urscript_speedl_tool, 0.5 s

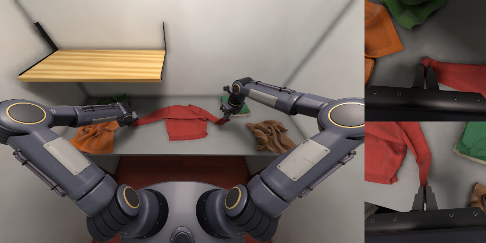R 257 546 457, -3 100 6, 91 0 42, 4. L -340 639 482, -23 90 37, 84 -1 54, 5. Base. Head 0 52. Camera 1468, 0 79 61, 100 0 0

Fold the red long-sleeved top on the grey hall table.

speedl(in_tool([0.010, -0.035, -0.022, 0.04, -0.01, -0.68]), a=5) # right
rq_move(255) # right
speedl(in_tool([0.000, 0.000, 0.000, 0.00, 0.00, 0.00]), a=5) # left
rq_move(239) # left
set_base([0.000, 0.000, 0.000])
set_head([0.00, 0.00])
